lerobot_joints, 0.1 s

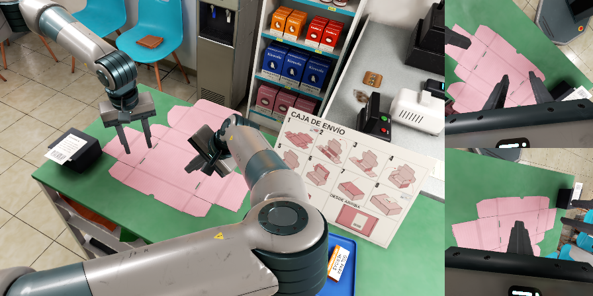R joints 101 38 -118 96 -53 50 -150, 611 -114 174, -10 52 -85, -11 84 53, 0. L joints 97 21 -98 109 -89 82 -28, 545 30 207, 5 0 -100, -90 44 -4, 50. Torso joints 839. Base. Camera 236 -524 888, 52 41 -75, 67 -74 6
{"right_j1.pos": 101.1, "right_j2.pos": 38.3, "right_j3.pos": -118.0, "right_j4.pos": 95.8, "right_j5.pos": -52.7, "right_j6.pos": 49.5, "right_j7.pos": -149.9, "right_grip.pos": 0, "left_j1.pos": 96.9, "left_j2.pos": 21.1, "left_j3.pos": -98.2, "left_j4.pos": 109.2, "left_j5.pos": -88.7, "left_j6.pos": 82.2, "left_j7.pos": -28.4, "left_grip.pos": 39, "t1.pos": 839.0, "forward.pos": 0.0, "left.pos": 0.0, "turn_left.pos": 0.0}

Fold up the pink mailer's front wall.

{"right_j1.pos": 92.2, "right_j2.pos": 31.3, "right_j3.pos": -112.7, "right_j4.pos": 84.6, "right_j5.pos": -49.0, "right_j6.pos": 48.3, "right_j7.pos": -157.2, "right_grip.pos": 0, "left_j1.pos": 95.1, "left_j2.pos": 21.4, "left_j3.pos": -100.9, "left_j4.pos": 109.1, "left_j5.pos": -92.0, "left_j6.pos": 79.7, "left_j7.pos": -17.8, "left_grip.pos": 39, "t1.pos": 839.5, "forward.pos": -0.1, "left.pos": -0.1, "turn_left.pos": 0.0}
